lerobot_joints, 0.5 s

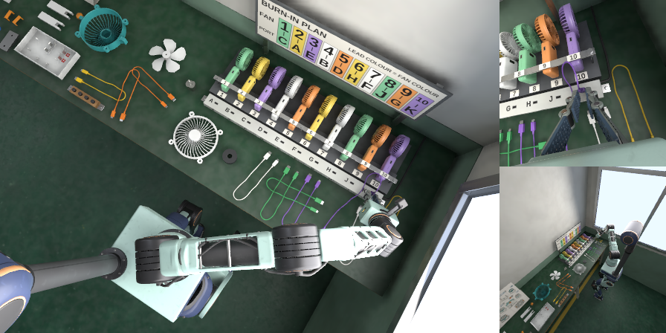R joints 52 57 -3 80 53 41 -95, 521 -445 65, 53 10 -84, 4 -99 -9, 15. Torso joints 374. Base. Camera 200 -174 1232, 16 12 -98, 53 -85 -1
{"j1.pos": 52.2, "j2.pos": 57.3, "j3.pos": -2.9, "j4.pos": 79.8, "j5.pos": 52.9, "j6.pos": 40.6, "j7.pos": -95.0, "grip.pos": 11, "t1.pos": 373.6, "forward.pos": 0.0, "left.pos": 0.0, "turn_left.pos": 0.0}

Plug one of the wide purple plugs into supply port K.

{"j1.pos": 52.6, "j2.pos": 59.4, "j3.pos": -2.2, "j4.pos": 79.0, "j5.pos": 53.2, "j6.pos": 39.6, "j7.pos": -96.0, "grip.pos": 0, "t1.pos": 373.3, "forward.pos": 0.0, "left.pos": 0.2, "turn_left.pos": 0.0}
